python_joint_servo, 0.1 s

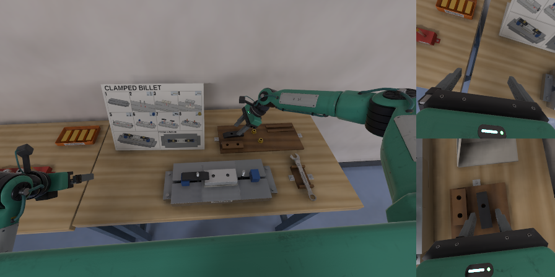R joints 80 36 -110 71 -57 49 -76, 677 -189 902, -1 50 -86, 100 5 2, 46. L joints -19 34 24 137 -142 91 13, 410 430 1003, 51 3 -86, 6 -100 0, 110. Torso joints 759. Base. Head -4 52. Camera 130 -5 1543, 61 -4 -79, -7 -100 0
right.servo_j([1.388, 0.632, -1.912, 1.232, -0.990, 0.863, -1.328])
right.gripper.move(0.046)
left.servo_j([-0.331, 0.589, 0.411, 2.398, -2.487, 1.593, 0.235])
left.gripper.move(0.110)
torso.move(0.759)
base.move(0.000, 0.000, 0.000)
head.move(-0.069, 0.907)

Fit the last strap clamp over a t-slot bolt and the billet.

right.servo_j([1.388, 0.630, -1.912, 1.232, -0.991, 0.861, -1.325])
head.move(-0.066, 0.907)
